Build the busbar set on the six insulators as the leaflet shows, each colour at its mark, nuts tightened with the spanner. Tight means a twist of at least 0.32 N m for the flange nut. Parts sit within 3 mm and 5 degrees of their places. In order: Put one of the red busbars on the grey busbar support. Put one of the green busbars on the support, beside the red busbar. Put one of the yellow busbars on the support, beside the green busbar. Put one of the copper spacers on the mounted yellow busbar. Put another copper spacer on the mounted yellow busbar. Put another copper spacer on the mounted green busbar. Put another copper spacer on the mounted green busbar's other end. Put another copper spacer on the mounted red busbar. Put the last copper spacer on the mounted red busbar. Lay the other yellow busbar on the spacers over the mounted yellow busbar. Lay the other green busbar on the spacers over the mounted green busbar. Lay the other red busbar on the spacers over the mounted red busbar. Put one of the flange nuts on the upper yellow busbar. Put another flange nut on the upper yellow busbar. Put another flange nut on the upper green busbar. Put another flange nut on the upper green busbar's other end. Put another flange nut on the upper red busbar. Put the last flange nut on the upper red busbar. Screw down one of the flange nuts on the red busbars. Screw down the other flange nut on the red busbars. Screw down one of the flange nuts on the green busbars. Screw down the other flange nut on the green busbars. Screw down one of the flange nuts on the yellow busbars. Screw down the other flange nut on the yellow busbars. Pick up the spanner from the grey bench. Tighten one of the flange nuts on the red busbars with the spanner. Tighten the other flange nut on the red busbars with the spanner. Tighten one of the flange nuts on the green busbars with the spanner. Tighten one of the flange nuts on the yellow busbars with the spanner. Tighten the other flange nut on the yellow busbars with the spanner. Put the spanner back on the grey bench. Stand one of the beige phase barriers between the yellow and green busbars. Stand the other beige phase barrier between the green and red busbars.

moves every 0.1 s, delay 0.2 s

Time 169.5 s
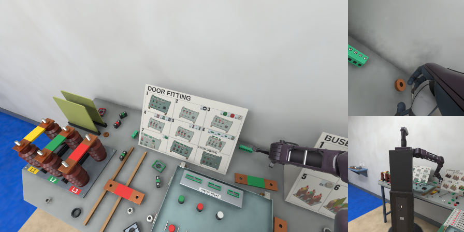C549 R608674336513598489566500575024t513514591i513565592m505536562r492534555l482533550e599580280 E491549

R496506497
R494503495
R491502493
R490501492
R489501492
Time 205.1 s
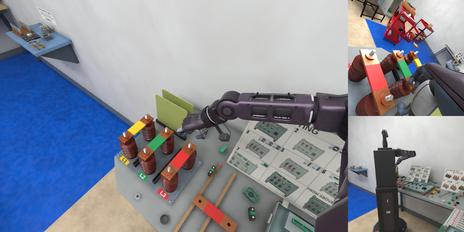C549 R514623335500600503401500515024t513514591i513565592m505537563r491534555l482533549e590558299 E491549

Rl500500501
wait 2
B500500498
B499499492
B497497484
B496495475
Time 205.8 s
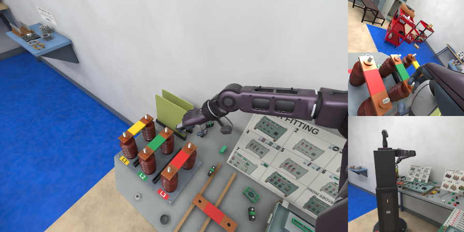C549 R514621335500600501401500515024t513514591i513565592m505537562r491534555l482533550e590557298 E491549

B495494467
B493493458
B492492450
B491491444
B490490437
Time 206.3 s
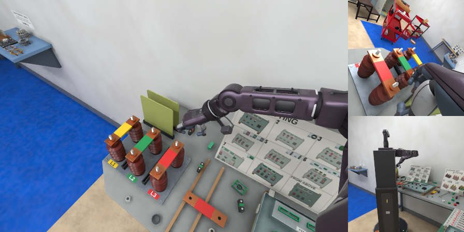C549 R514621335500600500401500515024t513514591i513565592m505537562r491534555l482533550e592557296 E491549

B489489432
B488488425
B487487421
B486486419
B486486416
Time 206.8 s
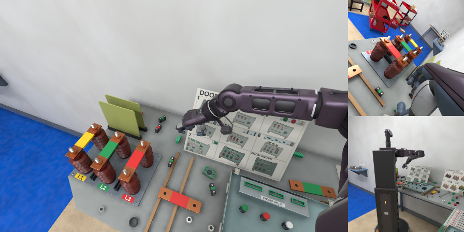C549 R514621335500600501401500515024t513514591i513565592m505537562r491534555l482533550e593557295 E491549

B486486415
B486487415
B486486414
B486486415
B487487419
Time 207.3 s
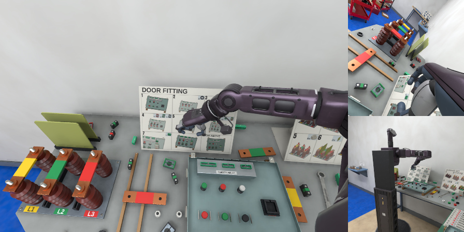C549 R514621335500600501401500515024t513514591i513565592m505537562r491534555l482533550e593557295 E491549

B487487421
B487488424
B488489430
B489490435
R498499499 B491490441
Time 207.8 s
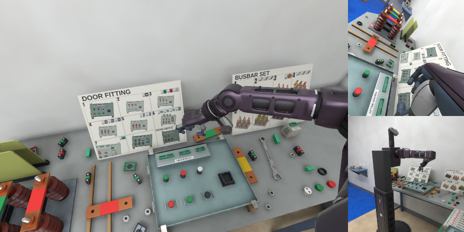C549 R514621335500600501401500515024t513514591i513565592m505537562r491534555l482533550e589557299 E491549

B492491448
B493492456
B494494464
B496495472
B497497481
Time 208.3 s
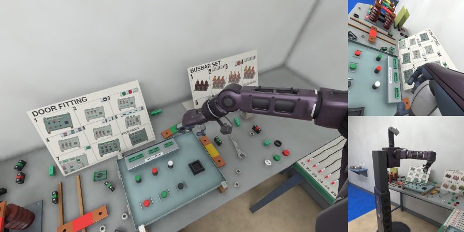C549 R514621335500600501401500515024t513514591i513565592m505537562r491534555l482533550e591557298 E491549

B498498490
hold
hold
hold
Rt503501501i500503501m500500501
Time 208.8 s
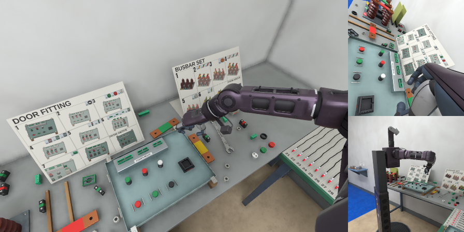C549 R514621335500600501401500515024t513514591i513565592m505537562r491534555l482533550e590557299 E491549

Rt522513503i500515505m500499513r500499506l500500501
Rt538530497i503535503m498524538r499506527l500500514
Rt539546485i505546491m498569536r496540544l494519534
Rt519553473i507533489m499585510r494577527l485555529
Rt497546472i507517490m501562487r496575500l484567506
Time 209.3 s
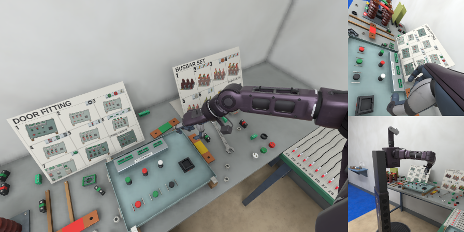C549 R514621335500600501401500515024t545533592i514592597m504547593r491535575l482532560e590557299 E491549

Rt488528481i505508493l488547488
Rt492510493i501501499m500505496
Rt496495505i495483514m499484509r500496503l498503497
Rt494482511i491455524m499443512r501462514l501487508
Rt486471512i494432518m501420485r504427497l510451510
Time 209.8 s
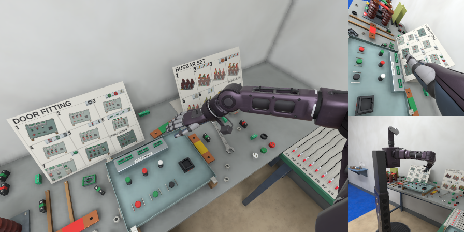C549 R514621335500600501401500515022t551586562i522617585m504623592r486616587l464600574e590557299 E491549

Rt476464503i498441505m502438463r505430465l516435484
Rt477469496i501465497m502472465r504461459l513452466
Rt483480494r502490475l508483471
Rt492492498i500497499l503498489
Rt498498499m500500495r500500495l501500496
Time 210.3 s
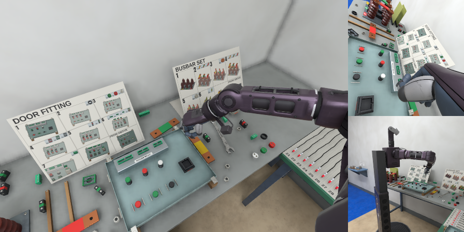C549 R514621335500600501401500515000t524544571i514542605m505537568r491534563l480532558e590557299 E491549

R504506500500502502500t498498499i500499500m500500496l500500496
R514518503500506506500
R524531506500510509500
R531540508500512512500
R534544508500513513500
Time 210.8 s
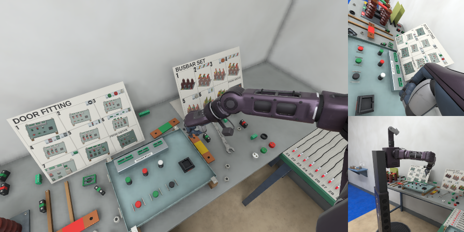C549 R518625336495600500402495520000t518538568i514540605m505536562r491534556l481532550e594562295 E491549

R535546508501514514500
R533546508502514513500
R531545508502513511500
R524543506502510509500
R515538503502507506500e489539484
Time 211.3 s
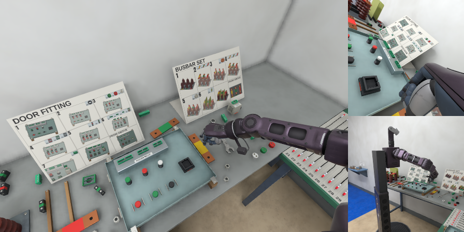C549 R533647341474596505413474541000t518537568i514540605m505536562r491534556l481532550e597580283 E491549

R507534500e486534489
R502530499e485527493
R499523499500500500500
hold
R499503500
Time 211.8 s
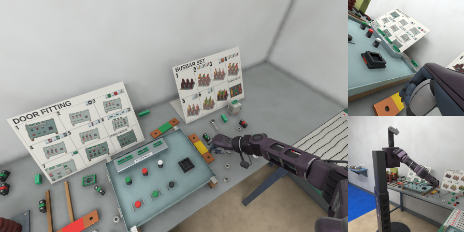C549 R539665342467594509419467548000t518537568i514540605m505536562r491534556l481532550e591595278 E491549

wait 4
R499499500
hold
R499499500
R499499500
hold
hold
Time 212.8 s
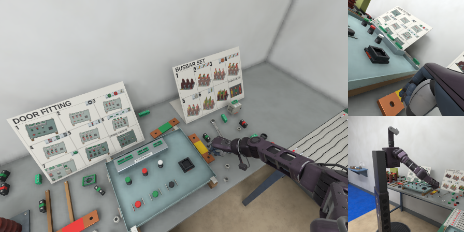C549 R539667343467594508419467548000t518537568i514540605m505536562r491534556l481532550e590596278 E491549

R500506500
R500512500
R499514499
R499512499
R500511499
R499510499e491510498
